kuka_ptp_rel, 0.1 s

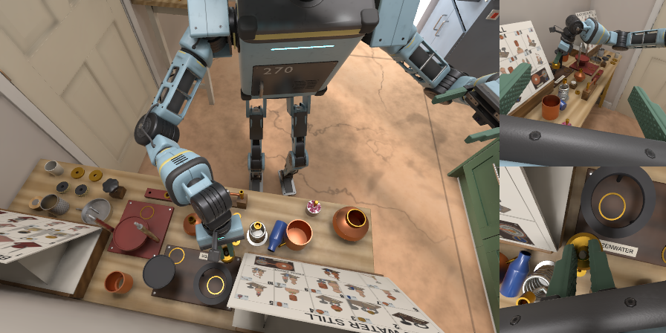R joints 79 35 -50 87 -128 88 26, 623 -246 164, 33 6 -94, 18 -98 0, 15. L joints 45 51 14 109 -49 81 -46, 424 299 434, 16 -98 -11, -99 -16 -5, 110. Torso joints 439. Base. Camera 777 -186 900, -49 3 -87, 7 100 -1

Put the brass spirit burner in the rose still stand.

R: PTP_REL {A1 0.73, A2 -1.14, A3 -0.06, A4 -5.95, A5 -0.11, A6 -2.57, A7 -2.95}
R: GRIP(0.0)
